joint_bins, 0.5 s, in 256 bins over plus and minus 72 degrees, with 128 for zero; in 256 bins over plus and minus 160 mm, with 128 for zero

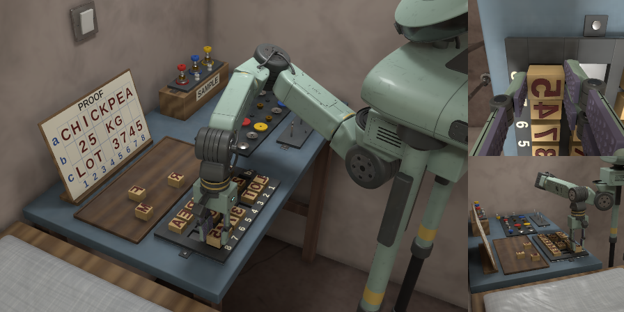R joints 7 108 -83 124 -71 86 12, 430 329 50, 0 0 -100, 97 26 0, 35. Torso joints 574. Base. Camera -145 913 852, 54 -61 -58, -74 -68 2

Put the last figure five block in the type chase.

128 127 126 129 126 126 129 61 128 128 128 128
